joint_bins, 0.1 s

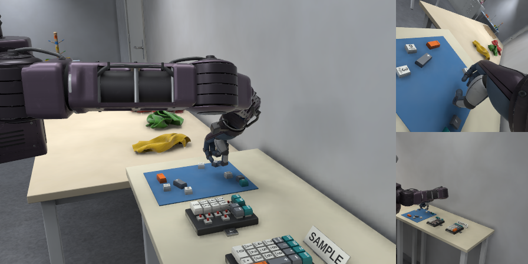R joints 88 28 -109 75 128 -49 -64, 531 -31 39, 0 0 -100, -3 100 0, 11, tips 14 22 90, 14 57 92, 5 36 62, -8 34 56, -18 33 50. Torso joints 673. Base. Camera -20 -859 428, 50 82 -29, 85 -53 -4

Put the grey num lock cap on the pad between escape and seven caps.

124 112 131 103 133 118 117 37 128 128 128 128 128 128 128 128 128 128 128 128 128 128 128 129 128 128 128
